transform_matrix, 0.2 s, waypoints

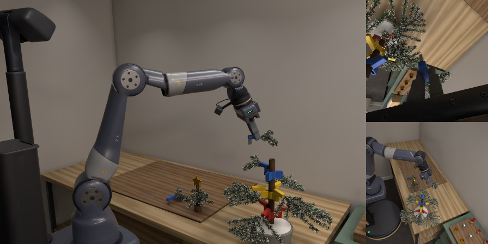R 514 -331 337, 31 -26 -92, 69 72 3, 11. Base. Camera -466 -814 590, 76 63 -18, 63 -77 -4
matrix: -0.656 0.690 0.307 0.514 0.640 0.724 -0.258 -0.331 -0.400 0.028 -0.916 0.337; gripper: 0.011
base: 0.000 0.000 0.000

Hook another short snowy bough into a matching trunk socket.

matrix: -0.582 0.767 0.270 0.509 0.706 0.641 -0.301 -0.387 -0.404 0.016 -0.915 0.337; gripper: 0.000
